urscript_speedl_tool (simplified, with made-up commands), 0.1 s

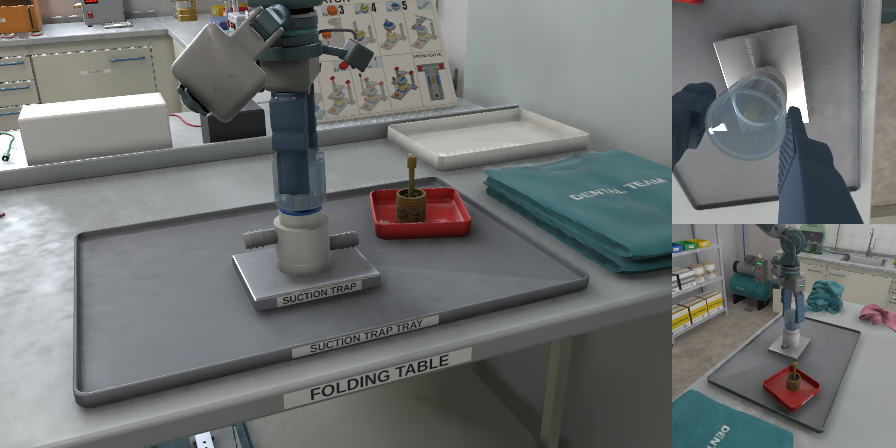R -51 238 658, 0 100 0, -12 0 -99, 60. Base. Camera 379, -1 40 92, 100 3 0

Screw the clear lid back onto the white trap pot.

speedl(in_tool([0.002, 0.003, 0.022, 0.00, 0.00, 0.00]), a=5)
rq_move(114)
set_base([0.000, 0.000, 0.00])
